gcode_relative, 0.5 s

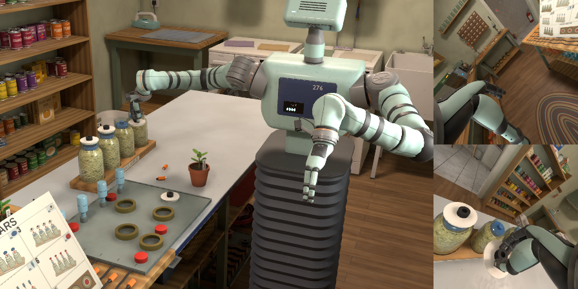R 11 -667 213, 1 1 -100, -67 -75 -1, 17, tips 12 25 104, 19 55 105, 3 55 105. L 554 109 323, 0 0 -100, -100 0 0, 81, tips 13 10 103, 18 -89 104, 3 -90 105. Base. Camera 1678 261 901, -87 -31 -39, -34 94 2

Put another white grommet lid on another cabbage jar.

T1 G91 G1 X-124.6 Y-71.4 Z25.2 A-0.1 B-0.1 C-17.3 S2.3
T1 M100 (thumb) 1.6 -0.2 -0.4
T1 M100 (index) -0.3 -1.1 -0.9
T2 G91 G1 X-0.4 Y0.2 Z0.0
